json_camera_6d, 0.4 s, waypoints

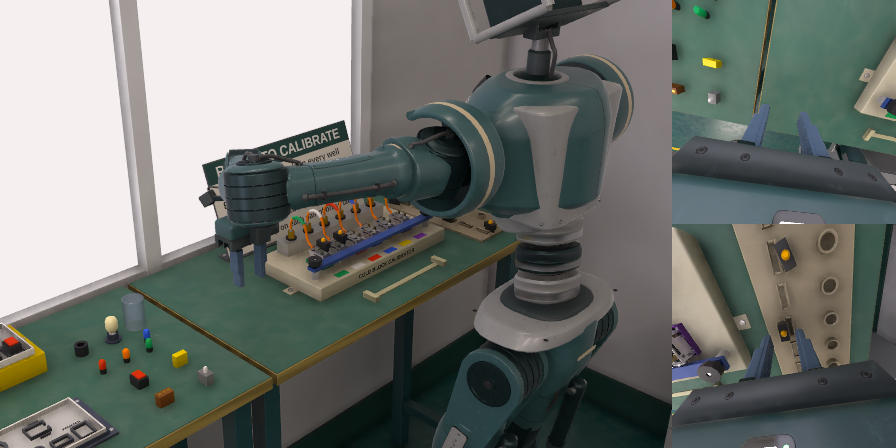R 269 -54 2019, -1 91 42, 70 -30 65, 32. L -157 92 1528, 0 91 42, 69 -31 66, 40. Base. Camera 849, 0 -91 -42
{"right": {"position": [0.269, -0.054, 2.019], "rotation": [-0.710, -0.303, 0.636, 0.704, -0.296, 0.645], "gripper": 0.032}, "left": {"position": [-0.157, 0.092, 1.528], "rotation": [-0.727, -0.291, 0.622, 0.687, -0.306, 0.659], "gripper": 0.040}, "base": [0.000, 0.000, 0.000]}

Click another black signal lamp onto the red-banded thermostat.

{"right": {"position": [0.270, -0.023, 2.032], "rotation": [-0.710, -0.296, 0.639, 0.705, -0.298, 0.644], "gripper": 0.032}, "left": {"position": [-0.157, 0.092, 1.528], "rotation": [-0.726, -0.292, 0.623, 0.688, -0.307, 0.658], "gripper": 0.040}, "base": [0.000, 0.000, 0.000]}
